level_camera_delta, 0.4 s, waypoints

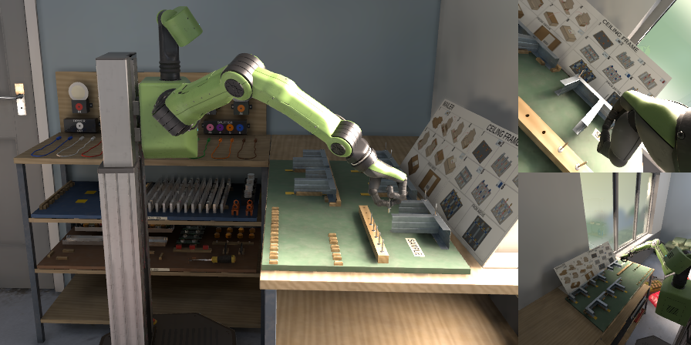R 331 481 1344, 13 99 -5, 98 -12 13, 0, tips 17 38 106, 19 51 108, 6 44 67, -10 41 59. Base. Camera 579, 0 28 96, 100 0 0

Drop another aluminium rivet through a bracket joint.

R500500500500500500500t501502499i501497497m500500500r500500500 B500500550
